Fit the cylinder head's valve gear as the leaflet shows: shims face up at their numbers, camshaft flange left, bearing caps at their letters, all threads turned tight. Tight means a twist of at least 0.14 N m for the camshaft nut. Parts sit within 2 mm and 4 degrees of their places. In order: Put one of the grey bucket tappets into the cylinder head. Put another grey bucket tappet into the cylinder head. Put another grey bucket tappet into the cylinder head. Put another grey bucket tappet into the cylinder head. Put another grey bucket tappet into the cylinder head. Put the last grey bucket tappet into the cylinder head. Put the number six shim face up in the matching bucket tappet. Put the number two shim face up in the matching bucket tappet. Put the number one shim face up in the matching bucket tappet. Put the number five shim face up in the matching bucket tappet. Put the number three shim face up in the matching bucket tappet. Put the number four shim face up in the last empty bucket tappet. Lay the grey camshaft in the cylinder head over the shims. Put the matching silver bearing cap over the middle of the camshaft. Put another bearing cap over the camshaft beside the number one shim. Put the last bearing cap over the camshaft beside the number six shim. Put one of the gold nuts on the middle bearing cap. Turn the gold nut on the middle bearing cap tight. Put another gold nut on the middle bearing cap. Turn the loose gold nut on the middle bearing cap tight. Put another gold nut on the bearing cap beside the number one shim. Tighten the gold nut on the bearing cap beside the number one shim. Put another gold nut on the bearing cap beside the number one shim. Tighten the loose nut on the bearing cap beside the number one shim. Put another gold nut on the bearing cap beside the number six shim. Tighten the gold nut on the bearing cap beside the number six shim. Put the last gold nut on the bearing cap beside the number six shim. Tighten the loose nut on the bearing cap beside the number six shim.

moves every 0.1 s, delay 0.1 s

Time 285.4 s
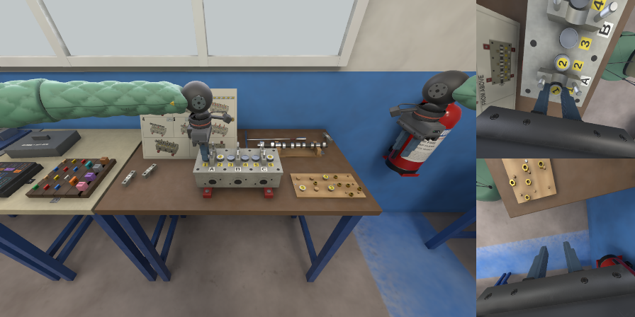C540 R642600379500600500500500600031e692531263 L473608381500600500500500400022e355542335 E500539

L499499499500500500500
hold
hold
hold
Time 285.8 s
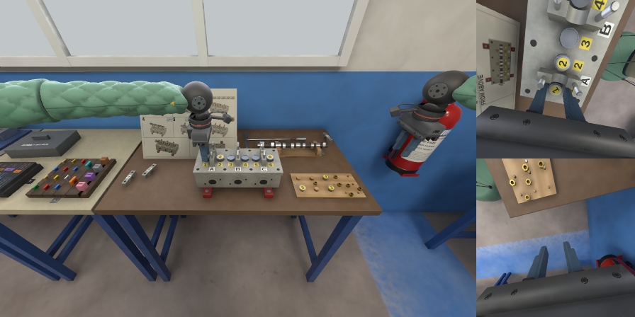C540 R642600379500600500500500600031e692531263 L472608381500600500500500400031e355542335 E500539

L500488499e503494502
L501476499e505487502
L507463497
L516459495
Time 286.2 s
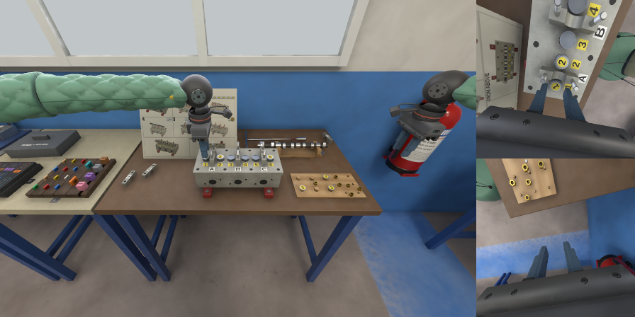C540 R642600379500600500500500600031e692531263 L473602381500600500500500400031e355539335 E500539

L531468492
L545481491500501500500
L552493489e545492529
L554497489500501500500e547492528
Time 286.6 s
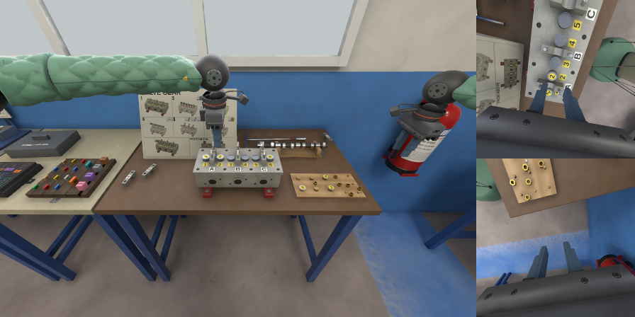C540 R642600379500600500500500600031e692531263 L488591378500600500499500400031e364533341 E500539

L554498487
L553499487
L554500487500501499500
L553503488
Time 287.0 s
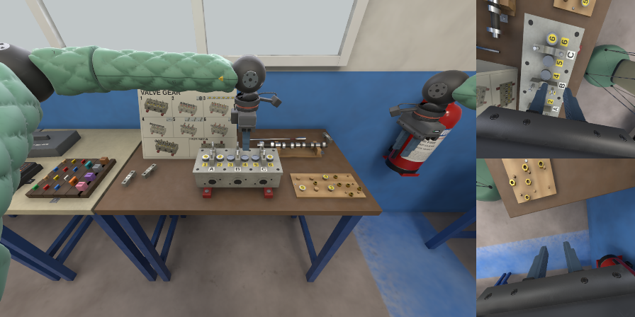C540 R641600379500600500500500600031e692531263 L511591374499600500499500400031e384529351 E500539

L551510488e553505520
L550517489500501500500e553506518
L547524489
L545529490501501499500
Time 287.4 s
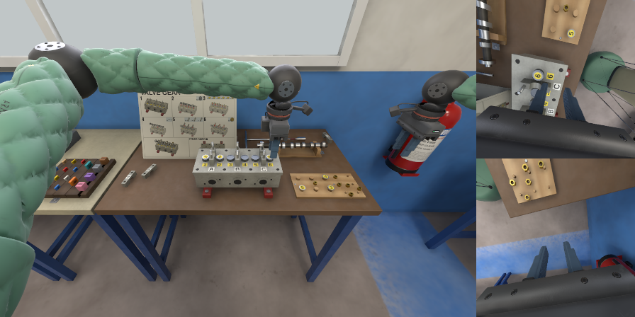C540 R641600379500600500500500600031e691531263 L532596369499600499497499400031e404530359 E500539

L541533491
L540535491
L540535491500501499500
L537532492
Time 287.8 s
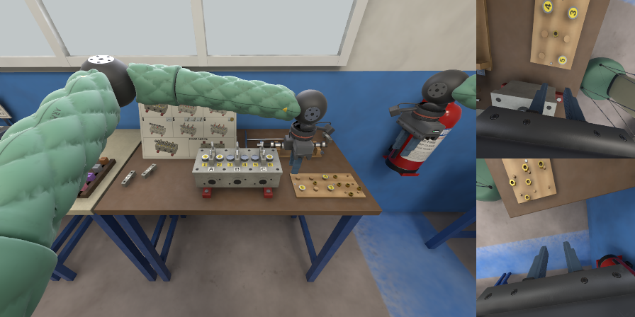C540 R641600379500600500500500600031e691531263 L550611366500600500496500400031e422537364 E500539

L526528493
L513522496
L503511499
L499504499
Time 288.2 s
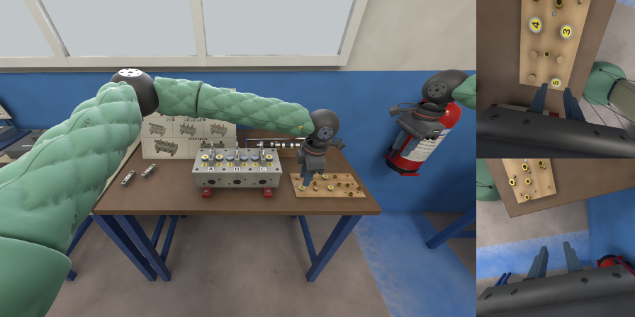C540 R640600379500600500500500600031e691531263 L559622364500600500496500400031e434545366 E500539

hold
hold
hold
L499506499
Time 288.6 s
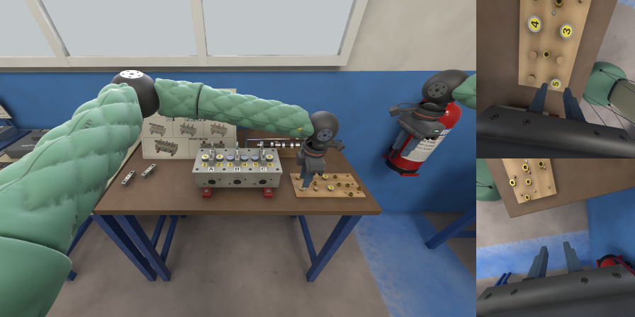C540 R641600379500600500500500600031e691531263 L560623364500600500496500400031e434546367 E500539

L499513499
L499517499
L499514499
L499509498
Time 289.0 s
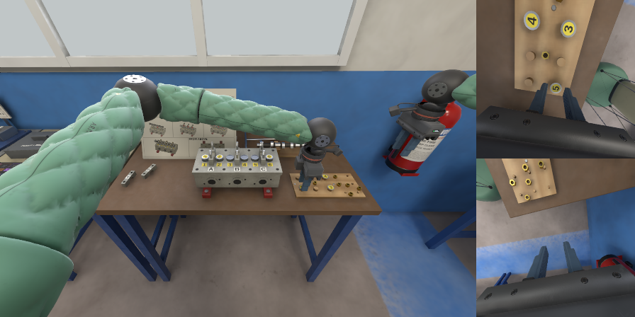C540 R641600379500600500500500600031e691531263 L559628364500600500496500400031e435548367 E500539

hold
hold
L499498499500500500469
hold
hold
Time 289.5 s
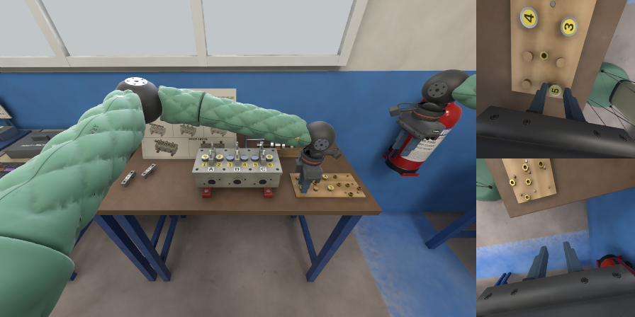C540 R641600379500600500500500600031e691531263 L559630364500600500496500400031e435550367 E500539

L499499499
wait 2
L497490500e502496500
Re498499507 L494479502
L483468506
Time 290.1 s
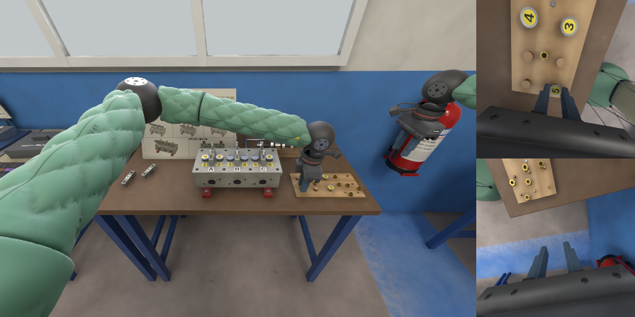C540 R641601379500600500500500600031e691531263 L559630364500600500496500400022e435549367 E500539

L473464509500499500500
L467459513
L464459513500499501500
L464460513500499501500e470480493
